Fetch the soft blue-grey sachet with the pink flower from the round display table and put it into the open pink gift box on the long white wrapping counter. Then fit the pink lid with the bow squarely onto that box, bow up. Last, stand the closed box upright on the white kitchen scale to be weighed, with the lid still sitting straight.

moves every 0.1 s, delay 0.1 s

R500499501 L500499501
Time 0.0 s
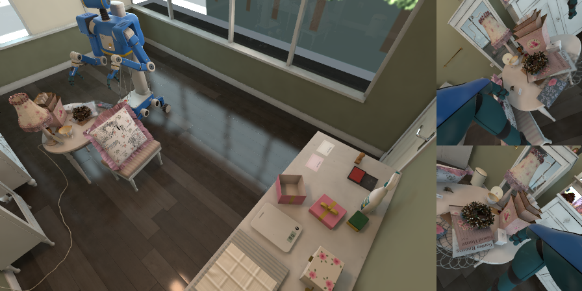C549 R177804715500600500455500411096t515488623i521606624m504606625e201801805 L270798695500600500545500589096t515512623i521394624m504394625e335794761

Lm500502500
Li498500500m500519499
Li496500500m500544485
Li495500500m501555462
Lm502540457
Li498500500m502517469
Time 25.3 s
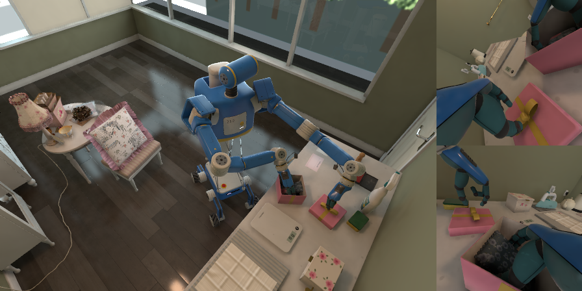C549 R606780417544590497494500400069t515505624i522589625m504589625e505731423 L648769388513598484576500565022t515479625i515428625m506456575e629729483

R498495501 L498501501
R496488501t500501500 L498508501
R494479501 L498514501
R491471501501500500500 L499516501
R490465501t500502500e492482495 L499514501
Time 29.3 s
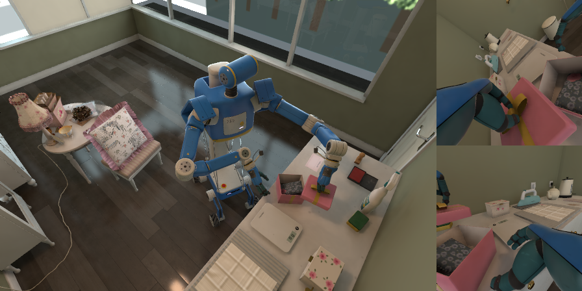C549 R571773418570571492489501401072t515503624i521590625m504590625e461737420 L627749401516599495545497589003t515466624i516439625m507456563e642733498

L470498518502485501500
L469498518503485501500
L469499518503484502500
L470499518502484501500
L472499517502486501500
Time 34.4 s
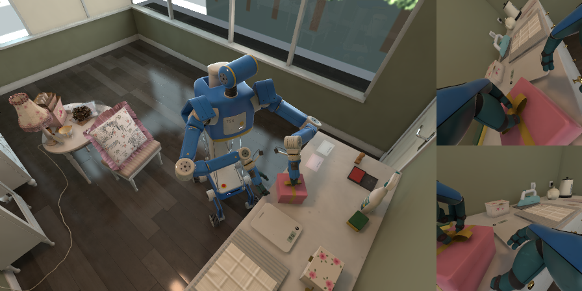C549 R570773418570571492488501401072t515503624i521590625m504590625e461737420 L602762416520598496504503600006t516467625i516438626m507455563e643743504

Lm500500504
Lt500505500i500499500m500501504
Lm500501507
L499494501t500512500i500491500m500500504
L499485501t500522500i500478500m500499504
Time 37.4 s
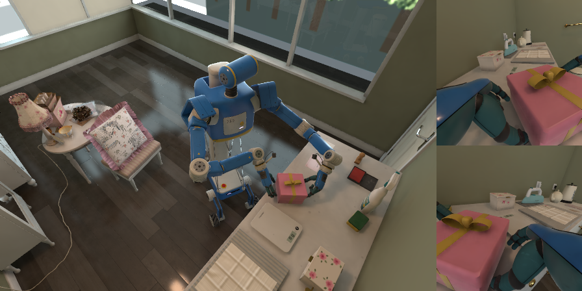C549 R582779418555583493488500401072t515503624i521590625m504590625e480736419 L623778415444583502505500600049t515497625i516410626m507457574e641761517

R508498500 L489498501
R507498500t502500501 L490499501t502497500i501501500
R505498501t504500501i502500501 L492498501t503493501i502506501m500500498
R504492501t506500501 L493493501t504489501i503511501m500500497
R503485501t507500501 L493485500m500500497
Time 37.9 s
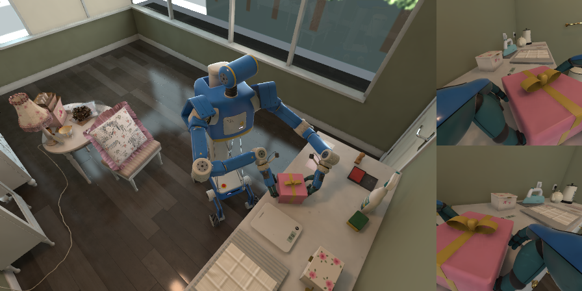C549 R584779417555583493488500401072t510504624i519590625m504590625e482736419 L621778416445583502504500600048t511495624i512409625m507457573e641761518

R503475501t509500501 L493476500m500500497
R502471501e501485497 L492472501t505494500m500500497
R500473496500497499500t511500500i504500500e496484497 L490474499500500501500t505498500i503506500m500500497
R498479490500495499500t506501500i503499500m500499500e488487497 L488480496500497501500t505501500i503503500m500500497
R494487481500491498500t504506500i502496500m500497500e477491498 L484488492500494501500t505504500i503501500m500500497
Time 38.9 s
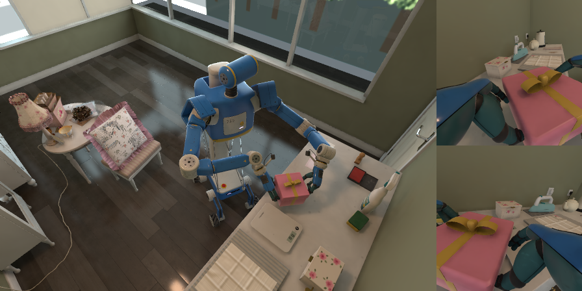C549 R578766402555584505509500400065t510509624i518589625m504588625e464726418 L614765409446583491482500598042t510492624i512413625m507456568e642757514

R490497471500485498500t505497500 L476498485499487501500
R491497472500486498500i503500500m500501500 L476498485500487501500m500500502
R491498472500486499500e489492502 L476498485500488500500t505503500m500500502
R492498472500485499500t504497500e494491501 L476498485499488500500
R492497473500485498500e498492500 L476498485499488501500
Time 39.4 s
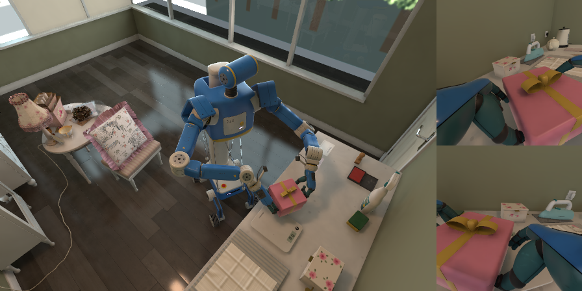C549 R571767387552584518532501405067t511508624i518590625m504589625e456722419 L605766401450584478460500592044t510494624i513412625m507456572e638758508

R492497473500485498500t504497500e503499499 L475498484499487501500
R493496473499486498500e505504499 L475497484499487501500m500500501
R494497473499486499500 L475497484499487500500i502498500
R494498474500485499500 L475498483500488500500
R495498474500485499500 L475498483499488501500
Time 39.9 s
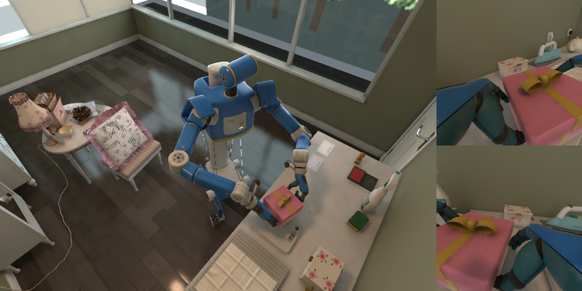C549 R566766371547583530553500415069t511506624i519590625m504590625e458724419 L595766392456584467439500580045t511494624i513412625m507456573e630760498

R495499475500486499500 L475498483499487501500
R496499478500487499500t504498501 L476498484499488500500
R498502484500489499500 L480500487499490500500
R500505491500491499500 L485504490499493501500
R502508498 L490508494
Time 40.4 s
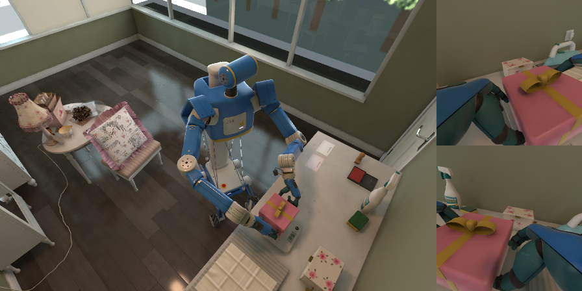C549 R562767358540583539570500428069t511506624i519590625m504590625e471729417 L586767385464583458424500565046t510495624i513412625m507456573e620761489

R503510503500497500500 L494509497
R504507506 L496506499
hold
R504499507
hold
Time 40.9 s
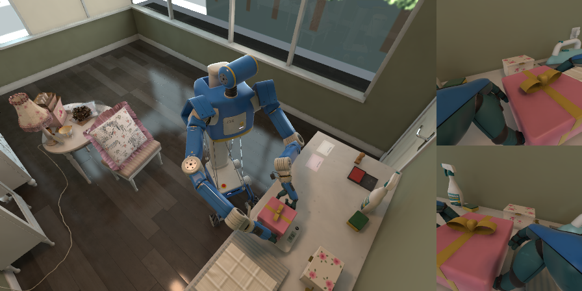C549 R561770356539583540571500430070t511505625i519590625m504590625e472731418 L585770384465583457423500564046t510495624i512411625m507456573e619762490

hold
R504503506 L497502499
R504507506 L497506499
R504509507 L497508499
R504508507 L496507499e499501500
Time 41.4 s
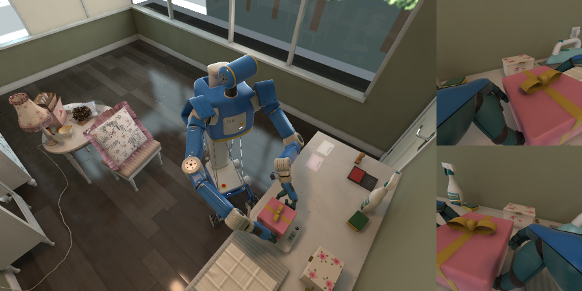C549 R561773356539583540571500430070t511505625i519590625m504590625e473732418 L585772384465583457423500564046t510495624i512411625m507456573e619763490

L496503500
hold
R505500506 L497500499
L497500499500500500500
hold
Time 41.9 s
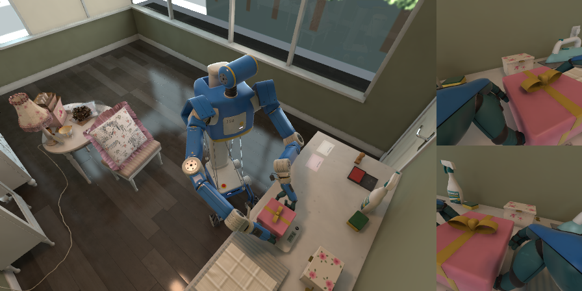C549 R561774356539583540571500430070t511505624i519591625m504590625e473733418 L585774384465583457423500564047t510495624i513410625m507456573e620763491

hold
R499498500499499501500 L502499503502501499500
R495496495497500503500 L507496508504502497500
R492489491495500504500 L509487509505501496500
R491480492495501504500 L508477510505500496500i501500500
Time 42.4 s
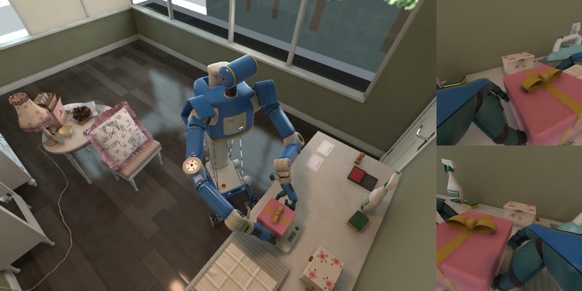C549 R560774355536585538572500430070t515504625i521590625m504590625e474731418 L587773386467586461424500565048t515496624i515410625m507456573e621761490

R489467495495500505500t500498500i500502501m500502501 L504465511505501496500t500502501i500499500
R487457497495500505500t500495500i500505501m500505501e493474498 L502457515504501496500t500505501i500496500m500500501
R480454498t500494500i500506500m500506500e487472499 L501457521502500497500t500506500i500494500
R475459499t500495500 L500461526
R476469500 L499471523
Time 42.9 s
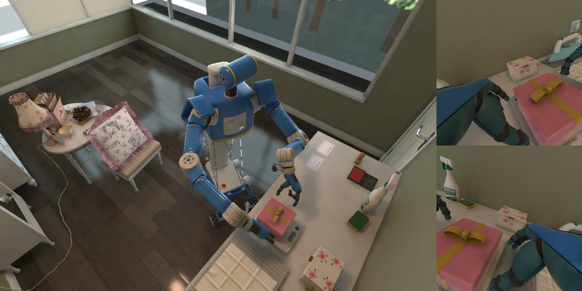C549 R553757351531590531571500430081t515499625i521595626m504595626e467719417 L589756393472590466424501565055t515501625i515405626m507456574e625753488

R484478500 L499480516i500499500e506491500
R492489501 L499491508
R498495501 L500496503
hold
hold
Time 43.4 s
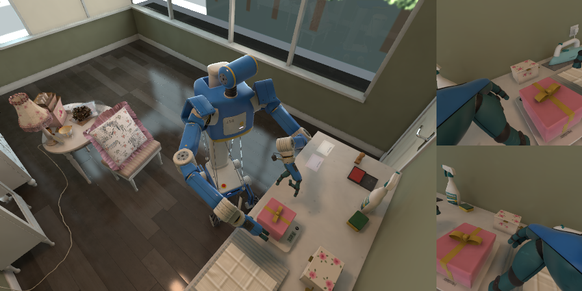C549 R547749351531590531571500430084t515497625i521596625m504596625e464717417 L588749398472590466424501565057t515502624i515404625m507456574e626750488

hold
hold
L501499502
R501499502
R502499503
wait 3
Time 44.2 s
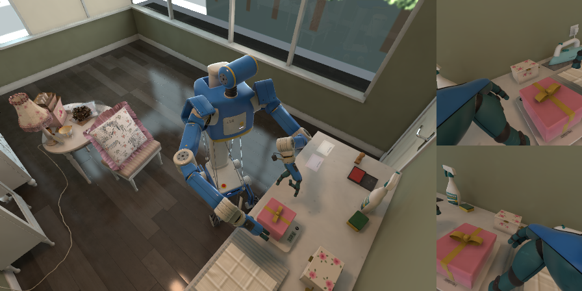C549 R547749351531590532572500430084t515497625i521596625m504596625e464717417 L588749399472590466424500565057t515502624i515404625m507456574e627750488

hold
hold
hold
hold
hold
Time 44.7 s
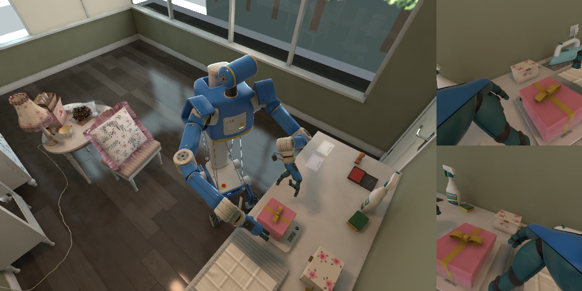C549 R547749351531590532571500430084t515497625i521596625m504596625e464717417 L588749399472590466424500565057t515502624i515404625m507456574e627750488

hold
hold
hold
hold
hold
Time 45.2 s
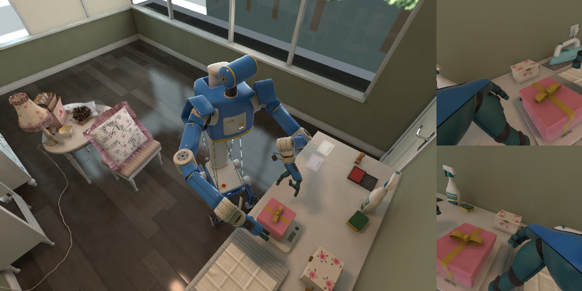C549 R547749351531590532571500430084t515497625i521596625m504596625e464717417 L588749399472590466424500565057t515502624i515404625m507456574e627750488

done
